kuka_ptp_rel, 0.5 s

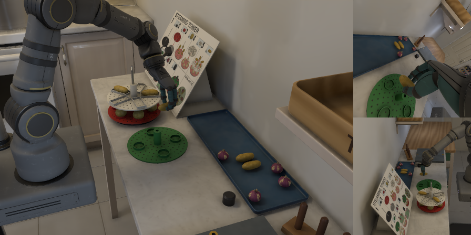R joints -21 14 8 107 -39 74 122, 431 77 129, 0 0 -100, 22 -98 0, 20, tips 13 24 104, 18 56 105, 3 56 106. Torso joints 524. Base. Camera 145 -779 639, 29 80 -53, 94 -34 1

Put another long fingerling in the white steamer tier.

PTP_REL {A1 -11.56, A2 0.90, A3 8.01, A4 -1.76, A5 3.63, A6 8.49, A7 11.22}
GRIP(4.8)
